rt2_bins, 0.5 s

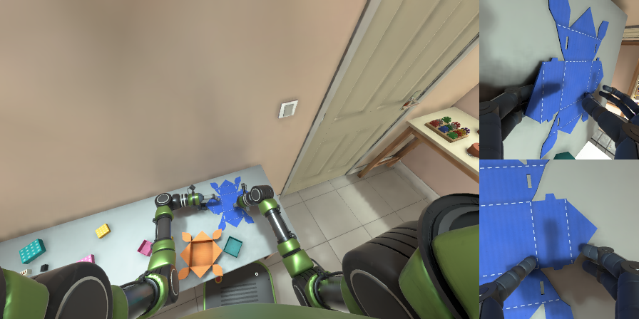R 451 -81 24, 28 -8 -96, 11 -99 11, 60, tips 0 -40 146, 12 38 146, -12 38 146. L 466 95 40, 10 -68 -72, 10 -72 69, 59, tips 0 39 145, 12 -37 147, -12 -38 147. Base. Camera 103 -8 903, 59 -6 -81, -11 -99 0

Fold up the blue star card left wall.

0 128 128 128 128 128 128 111 128 129 128 128 128 128 128 128 128 133 87 153 127 127 129 134 128 128 128 128 128 128 128 128 128 128 128 128
